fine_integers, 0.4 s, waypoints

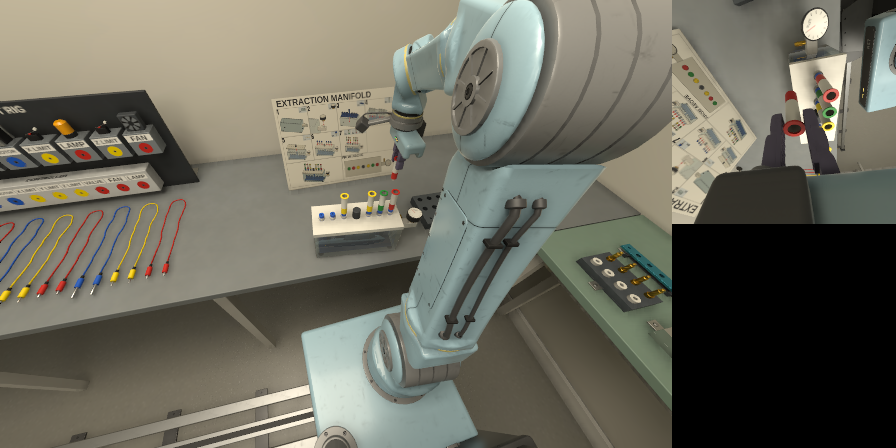R 441 -104 255, 0 -1 -100, -99 11 -1, 20. Base. Head -15 52. Camera 12 165 608, 60 -16 -79, -26 -97 0
44058,-10410,25459,20955,-23404,112,1951,0,0,0,-2620,9059

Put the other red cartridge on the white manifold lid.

41727,4478,28671,20592,-23685,69,0,-1,14,-2,-2616,9059
